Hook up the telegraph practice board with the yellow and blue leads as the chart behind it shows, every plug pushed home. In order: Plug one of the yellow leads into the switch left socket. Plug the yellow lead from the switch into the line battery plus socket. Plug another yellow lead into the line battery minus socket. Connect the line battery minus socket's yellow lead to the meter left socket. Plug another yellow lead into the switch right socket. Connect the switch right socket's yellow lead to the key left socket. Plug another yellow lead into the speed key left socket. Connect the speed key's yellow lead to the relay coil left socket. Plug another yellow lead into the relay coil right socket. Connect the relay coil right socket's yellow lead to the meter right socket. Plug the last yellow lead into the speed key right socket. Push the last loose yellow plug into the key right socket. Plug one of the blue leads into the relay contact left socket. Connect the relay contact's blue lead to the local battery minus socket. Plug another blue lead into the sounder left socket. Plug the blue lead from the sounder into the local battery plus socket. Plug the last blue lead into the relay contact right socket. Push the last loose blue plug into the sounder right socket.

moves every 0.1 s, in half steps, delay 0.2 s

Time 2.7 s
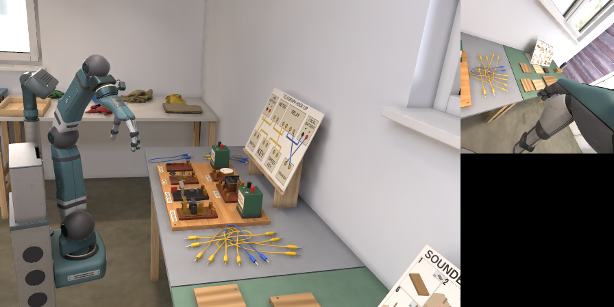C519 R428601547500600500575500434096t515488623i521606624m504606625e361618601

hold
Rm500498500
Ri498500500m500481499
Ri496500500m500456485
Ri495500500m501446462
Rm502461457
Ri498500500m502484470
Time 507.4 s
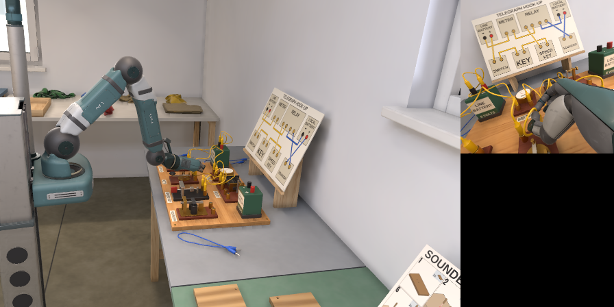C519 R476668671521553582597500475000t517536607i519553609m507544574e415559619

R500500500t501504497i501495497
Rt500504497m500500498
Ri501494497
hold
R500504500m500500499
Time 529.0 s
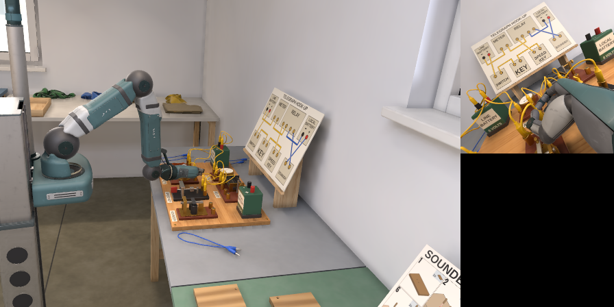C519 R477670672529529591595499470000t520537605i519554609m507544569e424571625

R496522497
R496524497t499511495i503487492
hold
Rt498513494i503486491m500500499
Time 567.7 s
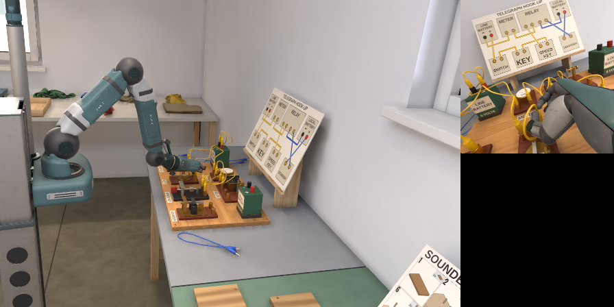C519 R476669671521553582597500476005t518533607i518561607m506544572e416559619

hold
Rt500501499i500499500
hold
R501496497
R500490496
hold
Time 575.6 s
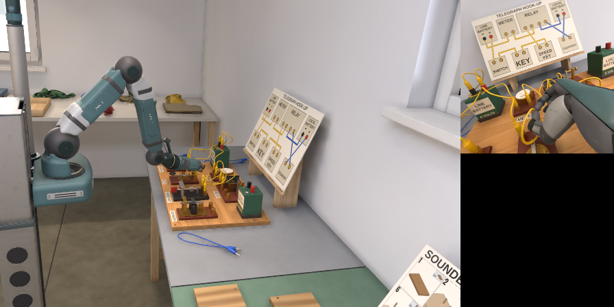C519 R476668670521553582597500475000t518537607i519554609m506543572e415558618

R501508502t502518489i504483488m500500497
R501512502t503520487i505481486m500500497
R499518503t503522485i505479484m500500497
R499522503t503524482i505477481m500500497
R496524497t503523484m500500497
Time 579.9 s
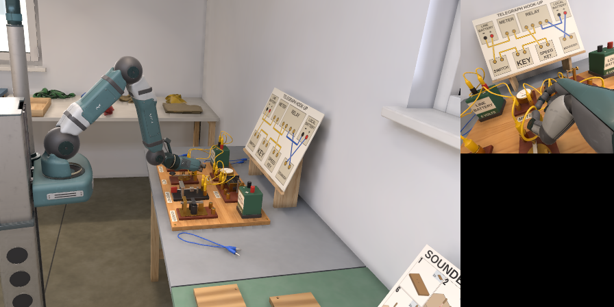C519 R476668671521553582597500476001t518536606i519558607m506544571e415558619

Rt500501500m500500501
R499500489500502500500
R496502477500504500500i500499500
R500502462500506500500
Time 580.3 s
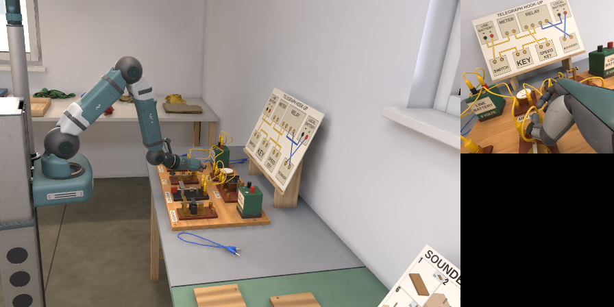C519 R476668671521553582597500475005t517533607i518562608m507544574e415558619

R507504451500510500500
R509504454500510500500
R507504467500508500500
R505502477
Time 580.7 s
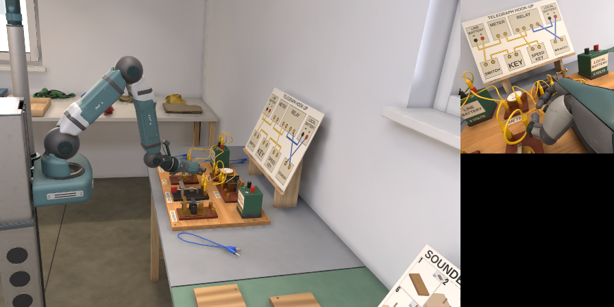C519 R477668662525553581595500470004t517533607i518561608m507544574e416558616

R504502486500504500500
R502500492
hold
hold
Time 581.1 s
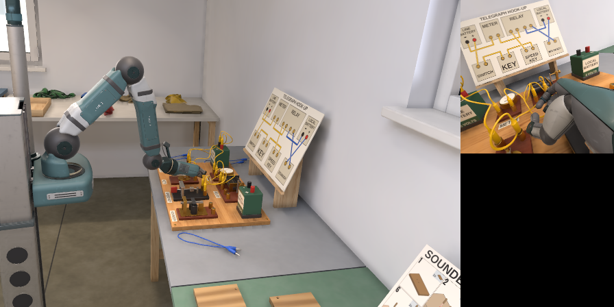C519 R478669658528553580594500467004t517533607i518561608m507544574e418558614

R499504510486492503500t501498500i500502500
R498508522472484506500t501497500m499499501
R496510527467480507500t500498500i500502500
R495510528468480508500
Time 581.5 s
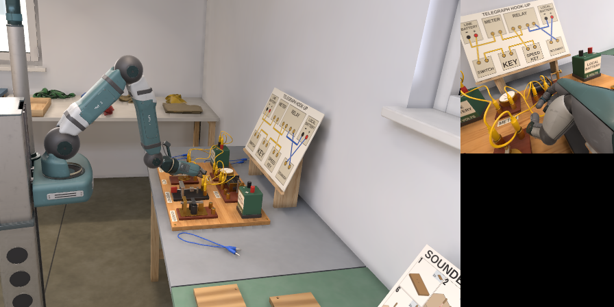C519 R478670659524559577596499470006t518532607i518562608m506544574e417557614

R495510528470480507500
R496508530473480505500m501501500
R498508530482484505500
R500508530490490503500
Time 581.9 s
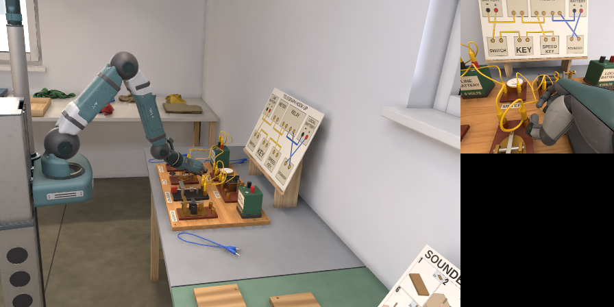C519 R476673665510577563599499486007t518531607i518563608m506543575e413554614

R501506522496494500500
R500502513
hold
R500500500500500500500
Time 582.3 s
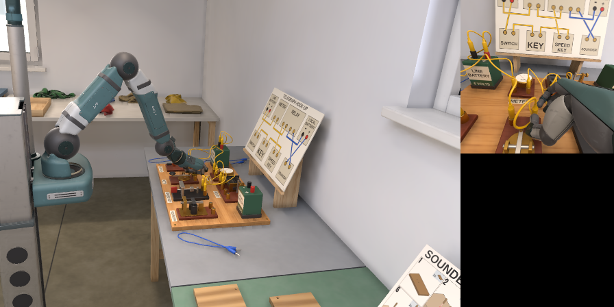C519 R476674670504581559600500493008t518531607i518563608m507544575e412555616

R500500500
hold
Rt500505500i500495500
hold
Rt500503500i500495500
Rt500498500i501495500
Rt500498499i501495500
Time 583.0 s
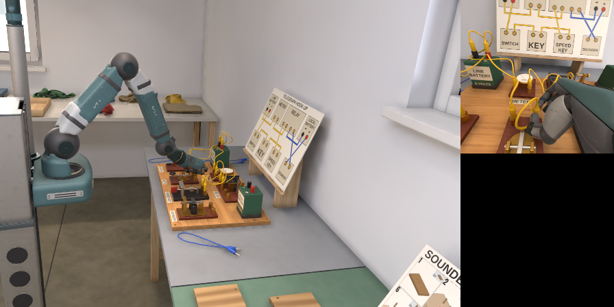C519 R476674670504581559600500493004t517533607i518560608m507544575e412555616

Rt501506496i501494496m500500498
Rt502516491i503488491m500500497
Rt503521488i504483487m500500497
Rm500500497
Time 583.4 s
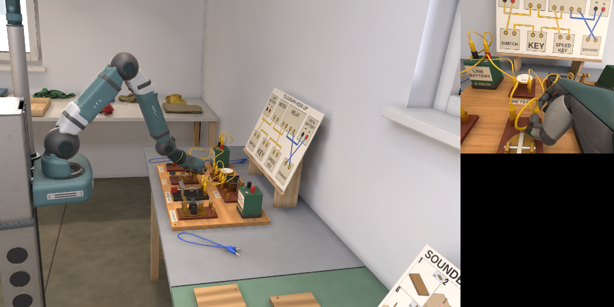C519 R476674670504581559600500493003t518532606i519556608m507544574e412555616

Rt502518490i504484489m500500497
Rt502514493i503487492m500500497
Rt501510495i502490494m500500497
Rm500500497
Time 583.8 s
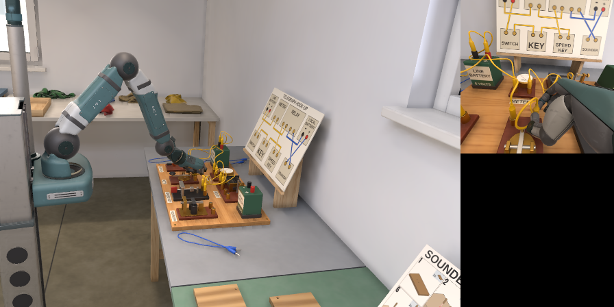C519 R476674670504581559600500493002t518534606i518557608m507544569e412555616

Rm500500497
R500498500
R500496500m500500497
R500494500509506500500t501511494i502489493
R500494500515510499500t502513493i503487492m500501498
R500494500520512498500t502515491i503486490
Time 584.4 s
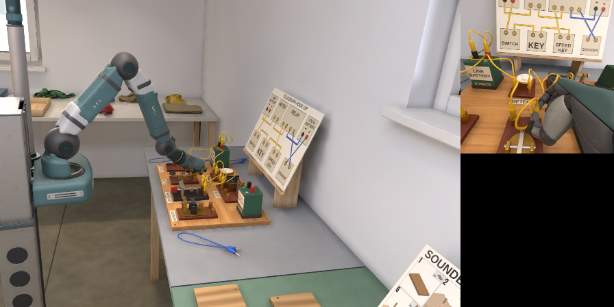C519 R476674670504580559600500493002t518534607i518557608m507544564e412555616

R498496501523512496500t503517490i504484489
R498496501523512496500t503519488i504482487
R500496500522510495500t504521487i504481486
R500498500522510495500
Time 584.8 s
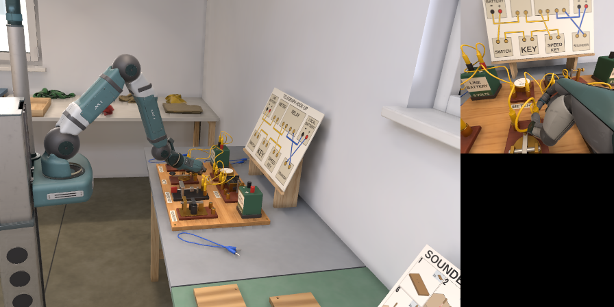C519 R476673671512570570599500484002t516534607i518557609m507545563e414557617

R500500500522508495500
R500502500522508495500
R501502502522508495500
R501502502522506495500
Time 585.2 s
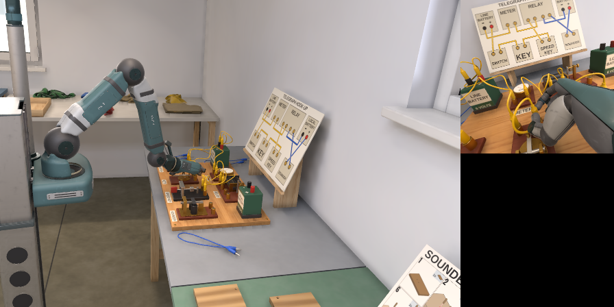C519 R476673671519557580597500477002t516534607i519556608m507545563e417560620

R501502502522506495500
R502502504519504494500
R502500504517504493500
R502500504511502496500
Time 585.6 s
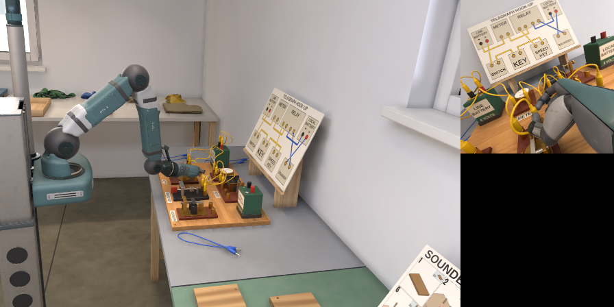C519 R476672671525542587596500472002t516534607i519557608m507545563e421566622

hold
hold
hold
R502504504
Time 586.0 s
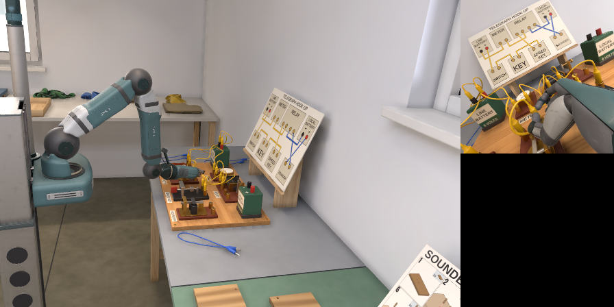C519 R476672671527535589596500471002t516534607i519557608m507545563e423569624

R501508502
hold
hold
hold
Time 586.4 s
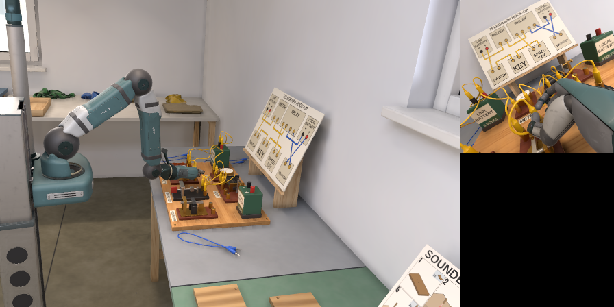C519 R476672671528535590596500471002t517534607i519556607m507545563e423570624

R501500502500500500500
hold
hold
hold
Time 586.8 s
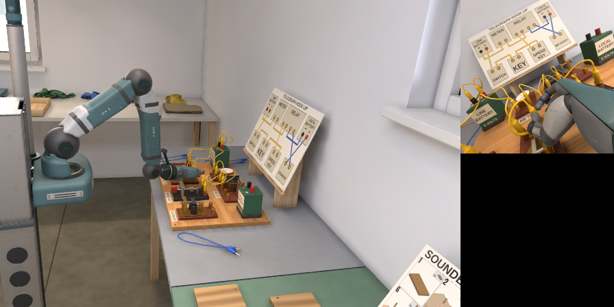C519 R476672670528535590596500470001t517534607i519556607m507545563e423569624

R500500500500500500500
Rt505521486i504482488
hold
hold
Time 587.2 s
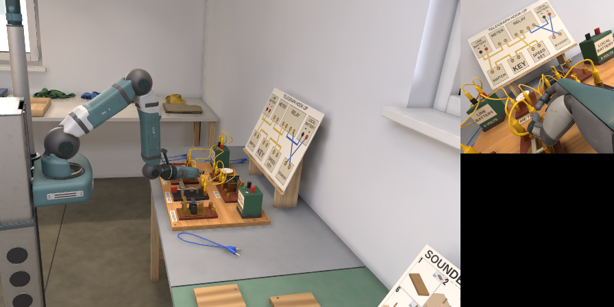C519 R476672670528534590595501470001t517534607i519556607m507545563e423569624

Rt504516490i503487492
Rt501505497i501496498
Rt500499500i500501500
Rt500496500i500504500
Rt500494500i499507500m500500501
Rt500494500i499509501m500499505
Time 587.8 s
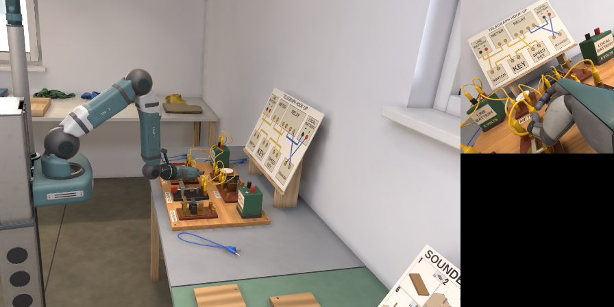C519 R476672670528534590595501470002t517534607i519556607m507545563e423570624

Rt500497500m500498507
Rt500499499m499499507
Rm499500506
hold
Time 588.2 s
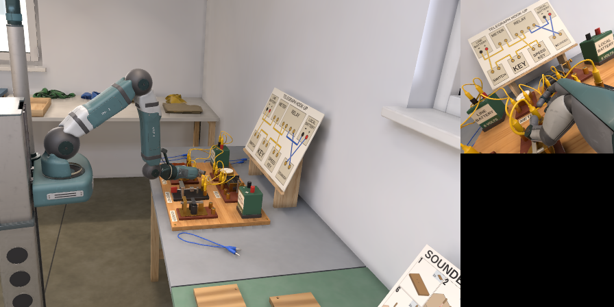C519 R476672671528535590596500470012t517528607i518565608m507543569e423569624

hold
Rm500500501
R500500500496500500500
R500502496482496505500
R498506492470494507500
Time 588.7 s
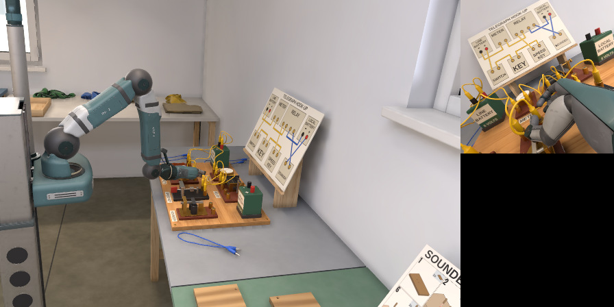C519 R476672671528535590595500470012t517528606i518566608m506544573e423569624

R498508492466492509500
R500510496466490509500
R500512500470490507500
R502512504474490507500
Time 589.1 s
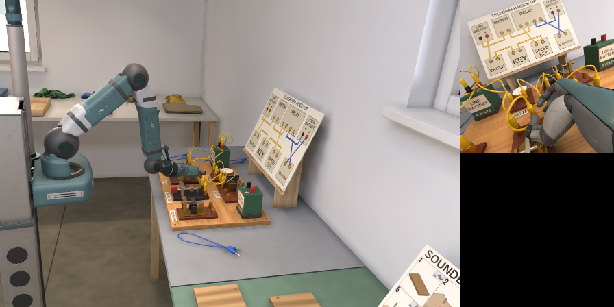C519 R476674669522552583597500474012t517528606i518566608m506543574e420564621

R505506513486492503500
R506502519496496500500
R504502520498496501500
R503500519
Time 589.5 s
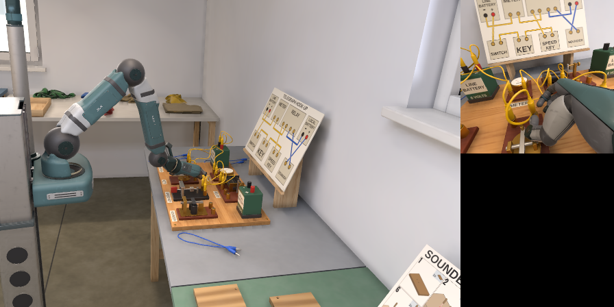C519 R476677670514567573598500481012t517528606i518566608m506543574e417561620

R502500512500498500500
R503500510
Rt503499502
Rm500500501
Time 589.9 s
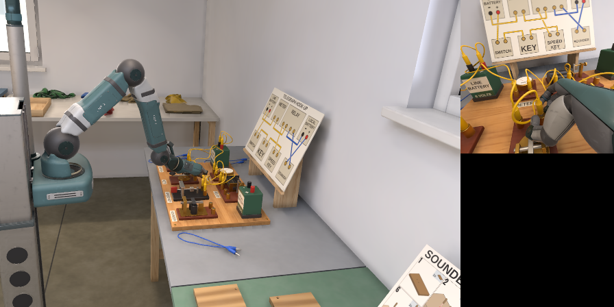C519 R476677673512567573599500483011t515529605i518566608m506543574e417561621

R505504504t504498503
Rt505497503
R507504505
R507504505
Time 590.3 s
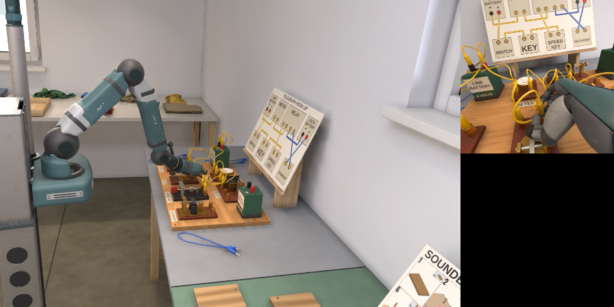C519 R476677674512567573599501484010t515530605i518566608m506544574e417561621

R507504501t501498502i500499500
R504502491499502498500
R502498483502504499500t498500500
R502494478505506497500t497500500i500499500m501499502
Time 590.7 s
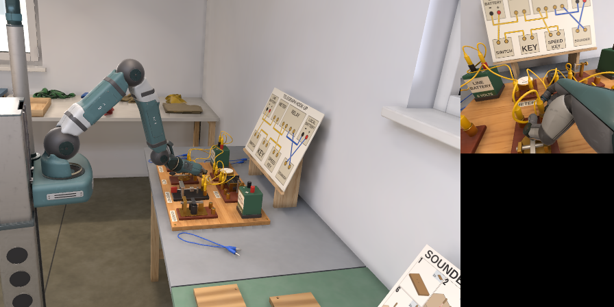C519 R476677674512567574599501484011t520529607i518566608m506545572e417561621

R501490477508508498500
R500486479512508498500m500500499
R499486485511508496500t500500499m499500499
R501490493510506497500
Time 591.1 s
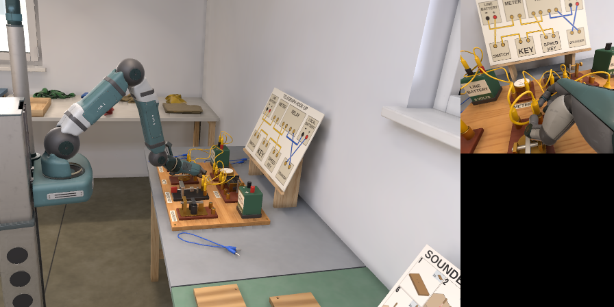C519 R475675671515564575598500480010t518529607i518565608m507543575e417560620

R501496497508504498500
R500498500
R499500503500500500500
hold
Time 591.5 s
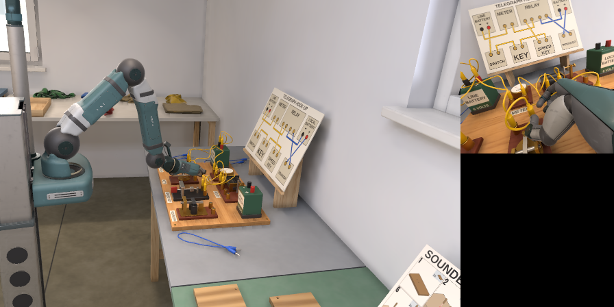C519 R476673669520557579597500476010t518529606i518565608m506543574e417560619

R498500501
R499498503t500501499i500498499
R501496506502500499500t500505498i500495498m500500498
R503496510504500498500t500502500i500498499m501500500
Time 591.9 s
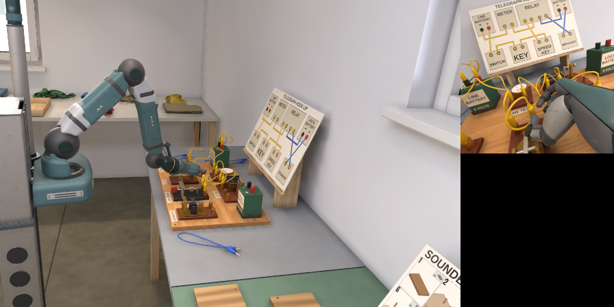C519 R476673669520557579597500476010t518529606i518564608m506543574e417560619

R502496512506500499500t501505499i501495498m500500498
R503496510t500499501i500501501m500500501
hold
R500500500
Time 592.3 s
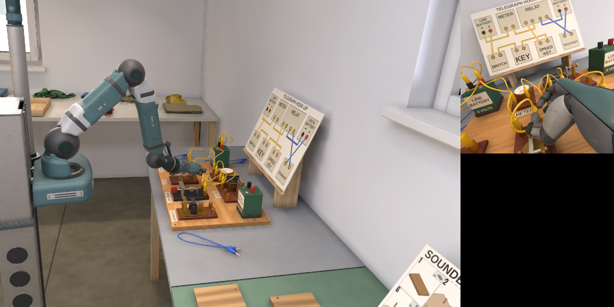C519 R476672671520555581597500476003t518533605i518560606m506543572e417561620

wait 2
Rt500504500i500495500
hold
Rt500504500i500495500
Rt500498500
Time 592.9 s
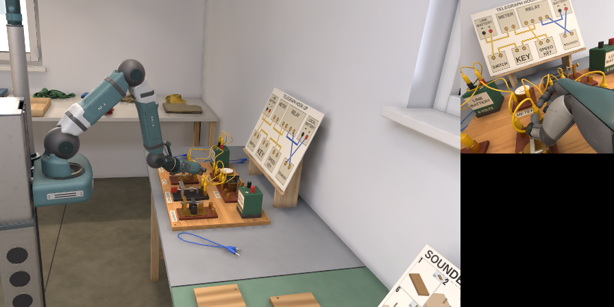C519 R476672671520555581597500476005t518532606i518561608m506543574e417561620

Rt500504497i501494496m500500499
Rt502513493i503487492m500500497
Rt503520489i504483488m500500497
Rt503519489m500500497
